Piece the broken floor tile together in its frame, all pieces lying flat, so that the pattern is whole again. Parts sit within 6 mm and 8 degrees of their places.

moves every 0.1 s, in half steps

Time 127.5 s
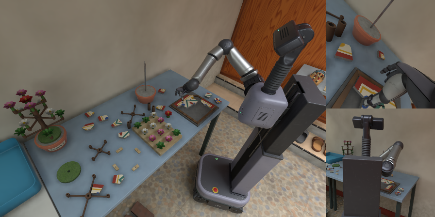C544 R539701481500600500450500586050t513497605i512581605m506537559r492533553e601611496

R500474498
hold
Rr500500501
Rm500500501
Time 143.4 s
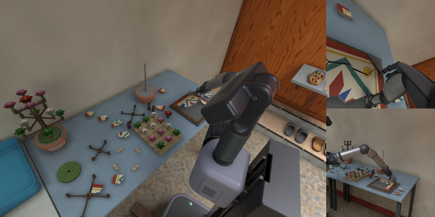C544 R578714499500600500491500600044t512501604i512576605m506538552r492536547e590621421

Rt500498500i500503500m500499504r500498504
Ri501502500m500498506r500498505
Rm500499507r500498506
Rm500500505r500499504
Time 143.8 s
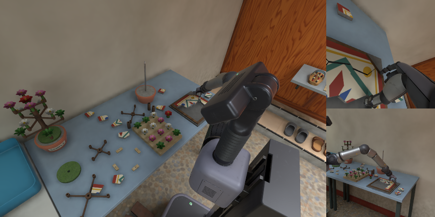C544 R578714499500600500491500600045t512499604i513579605m506536559r492534553e590621421

R500496498m500500504r500500503
R500480498r500500502
R504464500500502500500
R527452513500512500500
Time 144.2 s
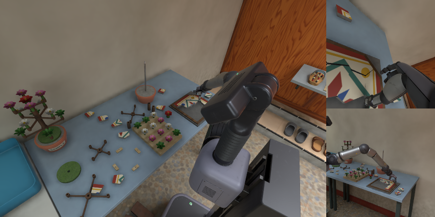C544 R578711499500600500491500600045t512500604i513579605m506536562r492534555e591620420

R554454527500526500500e506494496
R578466542500540500500e492508506
R591480549500552500500
R591490551502556500500
